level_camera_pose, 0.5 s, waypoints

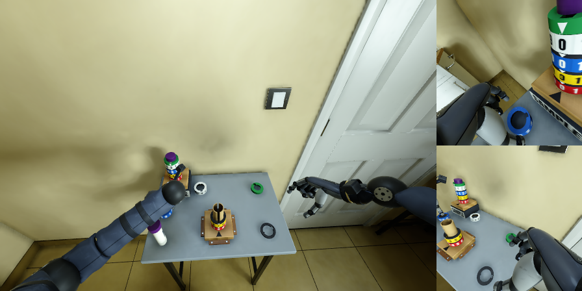R 266 499 304, -48 87 -13, -26 0 96, 51, tips 15 2 124, 15 91 126, 6 44 75, -10 41 66, -22 39 59. L -229 622 364, 3 98 17, 98 1 -20, 50, tips 15 -3 124, 15 -91 125, 6 -44 74, -10 -40 66, -22 -39 59. Base. Camera 684, 0 64 76, 100 0 0
R566625326452587487474500596051t500500500i500500500m500500500r500500500l500500500 L443656341503598517598501480050t500500500i500500500m500500500r500500500l500500500 B500500500

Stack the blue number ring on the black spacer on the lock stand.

R566625326452587487474500596050i500499500r500500499 L443665342504599517598500480050
